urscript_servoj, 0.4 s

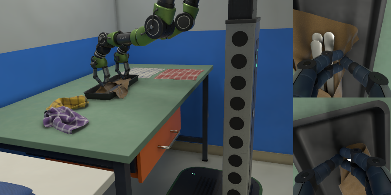R joints -9 15 68 -8 -47 -168, 599 -153 840, -7 -1 -100, -100 0 7, 0, tips 0 -7 146, 12 5 147, -12 4 147. L joints -15 14 72 -14 -52 -156, 585 100 857, -7 -1 -100, 100 6 -8, 0, tips 0 6 146, 12 -7 147, -12 -4 147. Torso joints 762. Base. Camera -269 1350 1204, 41 -87 -28, -91 -42 -5
servoj([-0.1503, 0.2581, 1.1826, -0.1314, -0.8192, -2.9308]) # right
rq_move(255) # right
set_thumb([0.000, -0.007, 0.146]) # right
set_index([0.012, 0.005, 0.147]) # right
set_middle([-0.012, 0.004, 0.147]) # right
servoj([-0.2680, 0.2428, 1.2538, -0.2389, -0.9103, -2.7240]) # left
rq_move(255) # left
set_thumb([0.000, 0.006, 0.146]) # left
set_index([0.012, -0.007, 0.147]) # left
set_middle([-0.012, -0.004, 0.147]) # left
set_torso([0.762])
set_base([0.000, 0.000, 0.0000])

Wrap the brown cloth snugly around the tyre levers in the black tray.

servoj([-0.1541, 0.2681, 1.1871, -0.1230, -0.9072, -2.9238]) # right
set_thumb([0.000, 0.010, 0.138]) # right
set_index([0.012, -0.008, 0.141]) # right
set_middle([-0.012, -0.010, 0.141]) # right
servoj([-0.2636, 0.2510, 1.2629, -0.1827, -1.0399, -2.7661]) # left
set_thumb([0.000, -0.011, 0.137]) # left
set_index([0.012, 0.008, 0.141]) # left
set_middle([-0.012, 0.007, 0.141]) # left
